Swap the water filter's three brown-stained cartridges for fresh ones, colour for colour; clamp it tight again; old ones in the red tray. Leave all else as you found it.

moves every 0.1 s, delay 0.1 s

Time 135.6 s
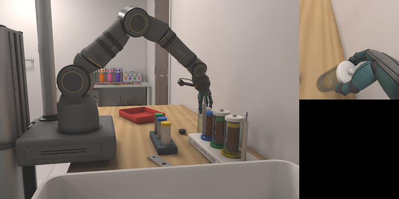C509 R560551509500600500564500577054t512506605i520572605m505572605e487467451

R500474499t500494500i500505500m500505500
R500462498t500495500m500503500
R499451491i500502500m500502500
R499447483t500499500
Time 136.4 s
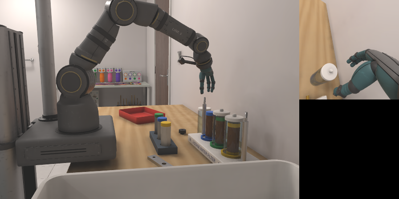C509 R560528500500600500564500577064t512500605i520577605m505577605e477458447

R497500439
R496505442
R497513452500501501500
R498520465
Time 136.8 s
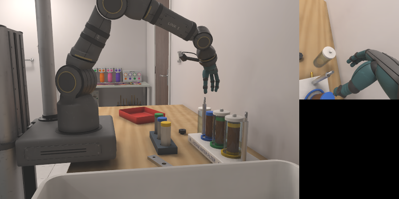C509 R558526479501600500564500577064t512500605i520577605m505577605e471455440

R499523480
R500520490
R500512497
hold
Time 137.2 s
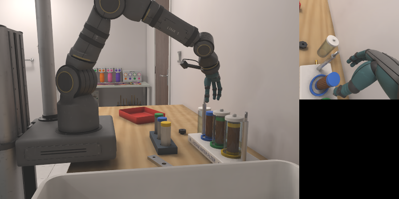C509 R557533470500600500564500577064t512500605i520577605m505577605e472456436

hold
hold
R500505500t501502500i500498500m500497500
R500513500t501504500i500496500m500495500
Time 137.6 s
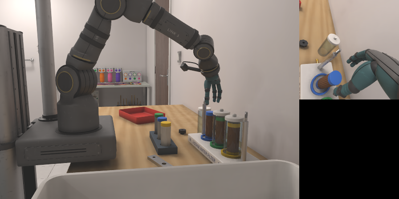C509 R557534470500600500564500577064t512500605i520577605m505577605e472456436

R500525500t500504500i500495500m500495500
R500533500t500505500i500495500m500495500
R500532500t500504500i500496500
R500525500t500504500
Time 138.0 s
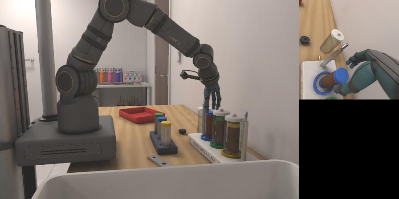C509 R557543470500600500564500577053t513505605i520572605m505571605e475458435

R500514500t500505500i500498500m500497500
Rt500501500i500499500m500499500
Rt500505500i500497500m500497500
Rt500499500i499500500m500501500
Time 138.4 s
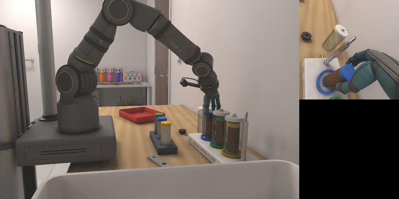C509 R557548470500600500564500577045t513511605i520568605m505568605e478460433

Rt500499500i500501500
Rt500502500i500497500m500497500
Rt500509500i500491500m500491500
Rt500512500i500488500m500488500
Rt500511500i500488500m500488500
Rt500502499i500499499m500500499
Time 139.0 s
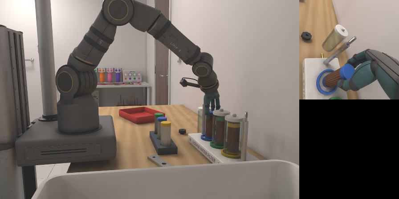C509 R557548470500600500564500577031t513516605i520560606m505560606e478460433

Rt501515496i499495498m500495497
R500500499t502528490i498489496m500489495
Rt503533487i498485495m500486494
Rt503531488i498484495
Rt503532488i498481495m499483494
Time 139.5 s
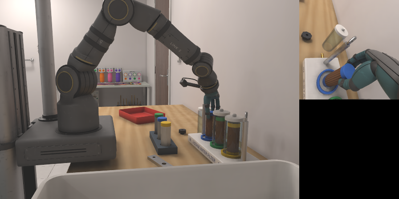C509 R557548470500600500564500577028t513519604i520560605m505560605e478460433

hold
Rt503532487
hold
R500495499
R500490499
R501484500
R501477500500500499500
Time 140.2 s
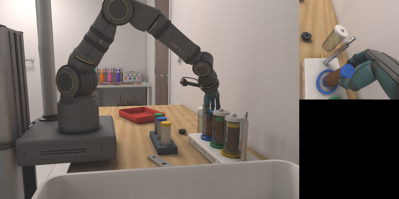C509 R557547470499600500564500577028t513519604i520559606m505559605e478460433

R500469500
R499458499
R499448499
R500443500
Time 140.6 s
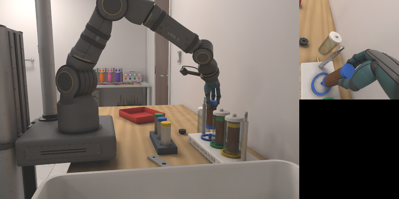C509 R557536470501600500564500577028t513519604i520559606m505559605e474457435

R499439502
R496438505500498501500
R490444514500494501500
R483456524500490500500
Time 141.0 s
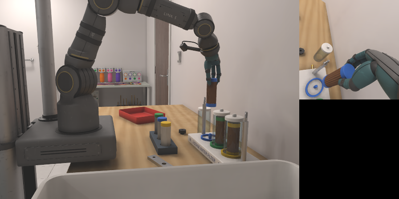C509 R557514471500600500563500577028t513519604i520559606m505559605e467453439

R474476537500486500500
R468493546500483500500
R464508550500482500500
R463516552501481500500
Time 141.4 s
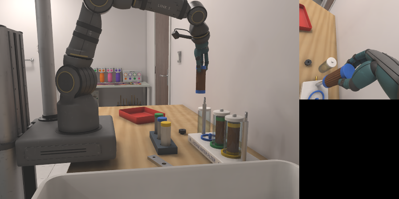C509 R548506484500600500549500587028t513519604i520559606m505559605e462451442

R464520551501481500500
R464521551500481501500
R464521551500481501500
R464521551500481501500
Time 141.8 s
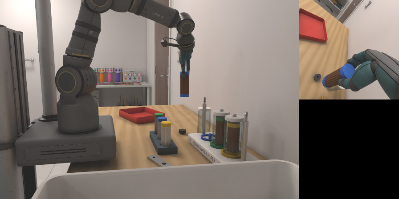C509 R535513502500600500528500596028t513519604i520559606m505559605e460451445

R464520551501481500500
R464520551500481500500
R464520551500481500500
R464520551500481500500
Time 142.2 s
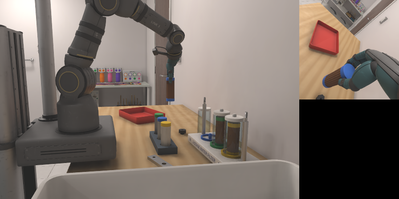C509 R522521521500600500505500600028t513519604i520559606m505559605e464452448

R464520551501481500500
R464520551501481500500
R464520551501481500500
R464520551500481500500
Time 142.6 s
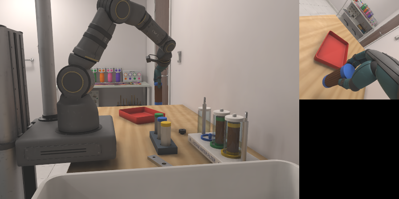C509 R509528539500600500482500598028t513519604i520559606m505559605e472456453

R464520551500481500500
R464520550501482500500
R467520545501483500500
R472519538501486500500
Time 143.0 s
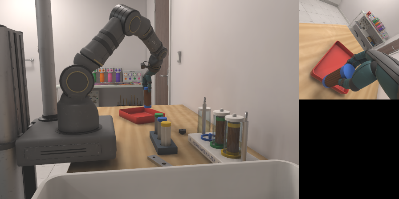C509 R497536557500600500460500592028t513519604i520559606m505559605e480464464

R482518525500491500500
R491516513501495500500
R497510503
hold
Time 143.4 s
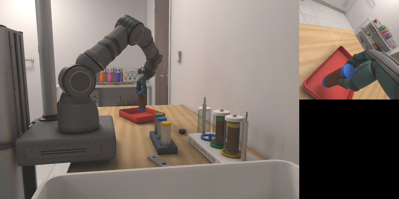C509 R491542566500600500450500587028t513519604i520559606m505559605e483471474

R500500499
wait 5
R501498498
hold
hold
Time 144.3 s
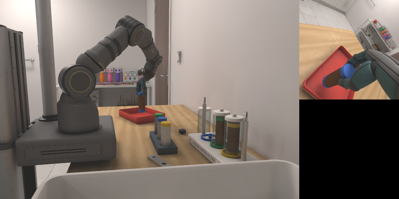C509 R491543566500600500450500586028t513519604i520559606m505559605e483471474

hold
R500501503
R499505507
R499513512
R499520514
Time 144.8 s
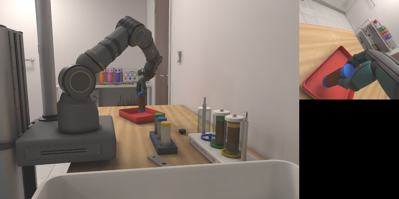C509 R490543567500600500450500586028t513519604i520559606m505559605e483472475

R500526510
R500527505
R500523500
R500516499
